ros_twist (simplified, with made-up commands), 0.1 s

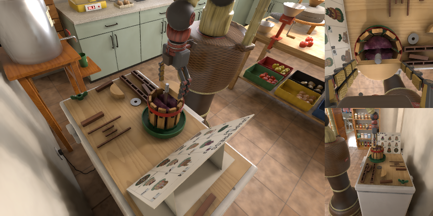R 437 258 221, -1 0 -100, 22 -97 0, 116. Base. Camera 746 709 674, -35 -58 -73, -88 46 6

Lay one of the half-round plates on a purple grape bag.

twist: {linear: {x: 0.005, y: 0.008, z: -0.004}, angular: {x: 0.00, y: 0.00, z: 0.00}}
gripper: {position: 0.103}
cmd_vel: {linear: {x: 0.000, y: 0.000}, angular: {z: 0.00}}
